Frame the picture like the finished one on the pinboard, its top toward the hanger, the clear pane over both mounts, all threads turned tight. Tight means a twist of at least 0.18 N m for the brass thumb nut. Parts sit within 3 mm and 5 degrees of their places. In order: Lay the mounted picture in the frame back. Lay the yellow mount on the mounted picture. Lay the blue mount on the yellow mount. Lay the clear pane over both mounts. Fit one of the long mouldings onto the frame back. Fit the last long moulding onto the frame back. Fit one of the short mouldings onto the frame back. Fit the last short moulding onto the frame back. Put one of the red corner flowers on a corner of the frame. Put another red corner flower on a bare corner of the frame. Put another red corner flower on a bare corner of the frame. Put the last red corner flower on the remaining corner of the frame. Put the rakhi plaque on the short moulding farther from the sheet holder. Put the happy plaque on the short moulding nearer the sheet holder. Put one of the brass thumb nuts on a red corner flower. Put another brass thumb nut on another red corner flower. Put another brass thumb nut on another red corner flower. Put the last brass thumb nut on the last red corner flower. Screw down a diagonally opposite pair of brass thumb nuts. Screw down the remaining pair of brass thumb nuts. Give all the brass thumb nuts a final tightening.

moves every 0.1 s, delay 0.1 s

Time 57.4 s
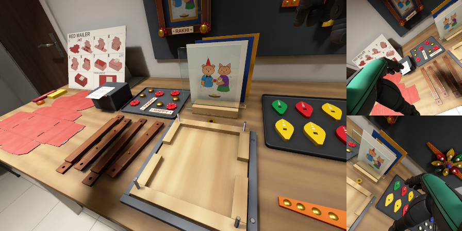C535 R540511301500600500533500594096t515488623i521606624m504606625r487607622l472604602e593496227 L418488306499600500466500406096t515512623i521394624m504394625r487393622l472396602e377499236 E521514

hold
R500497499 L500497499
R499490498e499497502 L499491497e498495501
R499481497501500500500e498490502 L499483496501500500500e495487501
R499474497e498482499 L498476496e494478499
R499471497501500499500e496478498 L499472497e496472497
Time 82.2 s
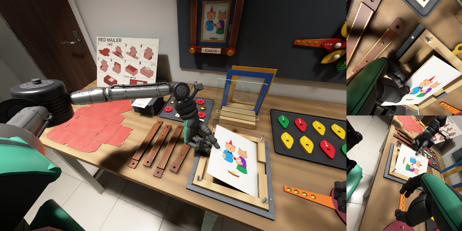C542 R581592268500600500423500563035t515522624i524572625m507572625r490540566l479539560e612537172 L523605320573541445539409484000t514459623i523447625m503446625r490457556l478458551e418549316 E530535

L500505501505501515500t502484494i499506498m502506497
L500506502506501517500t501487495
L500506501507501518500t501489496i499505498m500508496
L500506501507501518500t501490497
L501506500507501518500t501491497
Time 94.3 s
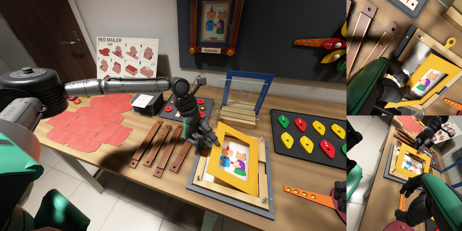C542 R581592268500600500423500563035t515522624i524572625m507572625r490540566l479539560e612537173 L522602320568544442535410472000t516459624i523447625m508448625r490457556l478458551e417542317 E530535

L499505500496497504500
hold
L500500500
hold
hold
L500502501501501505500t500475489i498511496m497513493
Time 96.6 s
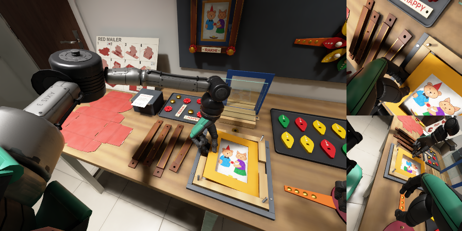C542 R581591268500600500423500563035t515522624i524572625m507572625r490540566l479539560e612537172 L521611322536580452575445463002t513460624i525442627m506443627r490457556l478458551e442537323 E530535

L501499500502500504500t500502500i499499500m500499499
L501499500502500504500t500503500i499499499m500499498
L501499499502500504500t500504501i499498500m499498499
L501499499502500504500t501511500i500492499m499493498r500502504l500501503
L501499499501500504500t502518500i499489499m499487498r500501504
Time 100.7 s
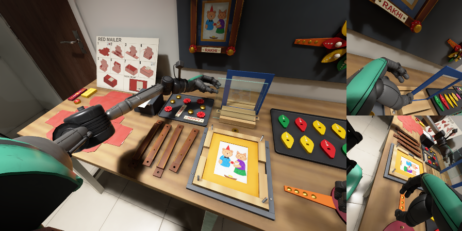C542 R581591268500600500423500563035t515522624i524572625m507572625r490540566l479539560e612537172 L537592388588530464463500407032t515476624i524430626m507430625r490460566l478461560e436568315 E530535

L523502486503500499500t500496500i500506500m500505500
L522501488t500496500i500505500m500504500
L514501492t500496500i500503500m500503500
L506500497501500500500t499500500m500501500
Lt500496499i499503499m500503499r500500499l501500499
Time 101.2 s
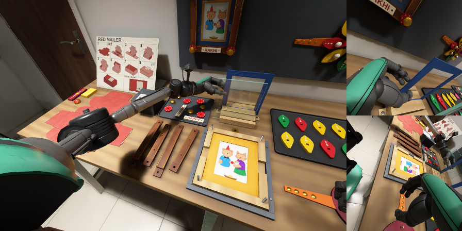C542 R581591268500600500423500563035t515522624i524572625m507572625r490540566l479539560e612537172 L545593383589530466463503407017t515470624i524438626m507437625r490460566l478461560e439570314 E530535

Lt500499500i499500500m500501500r500500501l501500500
Lt500498500i500501500m500501500r501500500
Lt500500501i500501500m500501500r500500501
Lt500496500i500505500m500505500
Li500505500
Lt500495500i500505500m500505500
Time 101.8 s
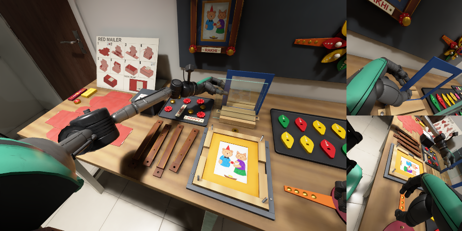C542 R581591268500600500423500563035t515522624i524572625m507572625r490540566l479539560e612537172 L546593383589531466463504407012t515468624i523441625m507440625r490460566l479461560e439570314 E530535

Lt500496500i500505500m500505500
Lt500496500i500505500m500505500
Lt500496500m500505500
Lt500494498i499504499m499503499r500500499
Lt502482493i498508496m499507496r500500497l500500498
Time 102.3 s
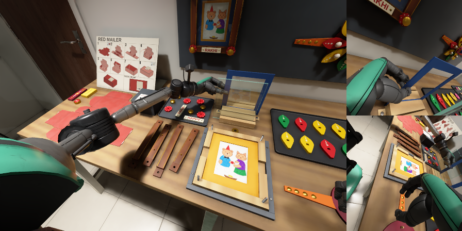C542 R581591268500600500423500563035t515522624i524572625m507572625r490540566l479539560e612537172 L546593383589531466463504407001t515463625i524447626m507447626r490460566l479461560e439570314 E530535

L500500499t503472486i497513493m499512492l500500497
L500493499t504471486i496514493m499513492r500500497l501500497
L499480499t503471486i496515493m497514492r500500497l501499497e493488505
L499462500500500499500r500500497e488478508
L499448500r500500497l500500498e486470511
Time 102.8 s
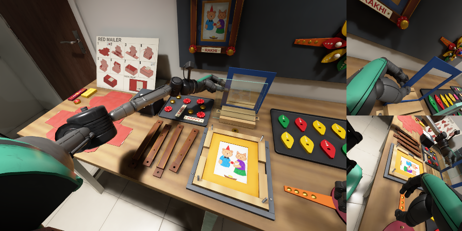C542 R581592268500600500423500563035t515522624i524572625m507572625r490540566l479539560e612537172 L545588383589531466463504407000t516460624i525448625m508448625r490460562l479461556e438569314 E530535

L500439500r500500497l500500498
L500434500i493511495l500500498
L500432500500501500500t504470485m496515491r500499497l500499498
L499432500
L499431500t504471486i495514494l500499499e498463506
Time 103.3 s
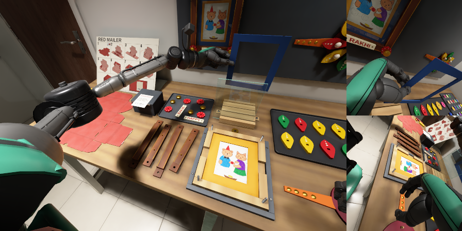C542 R581592268500600500423500563035t515522624i524572625m507572625r490540566l479539560e612537172 L545554383589530465462504407000t515460624i524448625m506448625r490459558l479460552e432550320 E530535

L500432500
L498435494497499502500i496516493m500514492r500499499l500499499
L495444485492498506500
L490461474486497510500
L486484464480496513500r499499499
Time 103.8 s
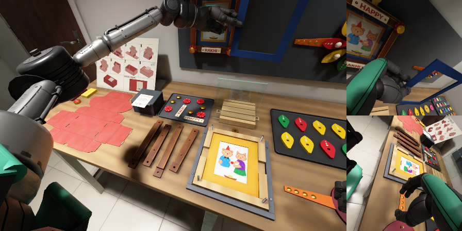C542 R581592268500600500423500563035t515522624i524572625m507572625r490540566l479539560e612537172 L544527379588533465464496407000t515461624i528451625m504448625r490459556l478459551e430535321 E530535

L483502458476494516500
L482508457475494517500e481477491
L483509457475494517500
L484510456475495517500t506470486i492514493r500499500
L484515456475495517500
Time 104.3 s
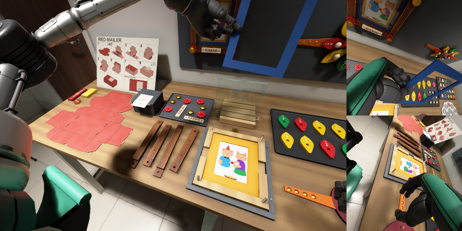C542 R581592268500600500423500563035t515522624i524572625m507572625r490540566l479539560e612537172 L535529359582540459481452414000t515461624i527450625m504448625r490458556l478459551e420522316 E530535

L484523457475495517500
L486535459476496516500t506470485i492515492
L488547463477496515500e495503498
L490557467479496514500
L491560471481497513500
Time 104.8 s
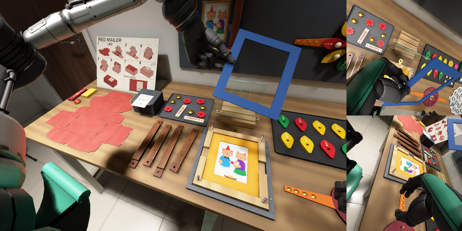C542 R581591268500600500423500563035t515522624i524572625m507572625r490540566l479539560e612537172 L528545338575543450506420440000t514461624i522448625m504449625r490457556l478458551e417521315 E530535

L491561473482497512500
L491561474482497511500
L491561474483497511500e502514503
L492559476485497510500e503513503
L495552481489497508500e506513504
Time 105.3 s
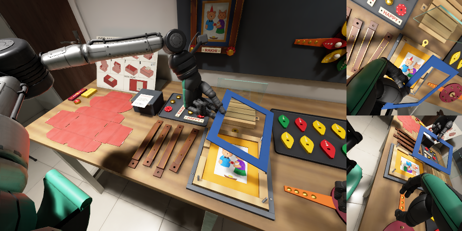C542 R581591268500600500423500563035t515522624i524572625m507572625r490540566l479539560e612537172 L523575325569541441526409467000t515460624i521448626m504449624r490457556l478458551e416528316 E530535

L497544489e504513503
L499529497498500502500e503508502
L499513500
hold
hold
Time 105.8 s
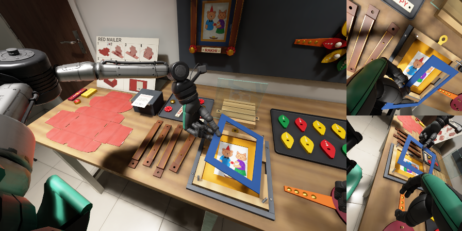C542 R581591268500600500423500563035t515522624i524572625m507572625r490540566l479539560e612537172 L522591321568540439532409475000t515460624i521448626m504449624r490457556l478458551e418533317 E530535

Lt505471486i498517492
L500501501501499500500
L499509501504497499500
L498518502506496498500
L498523501506496498500
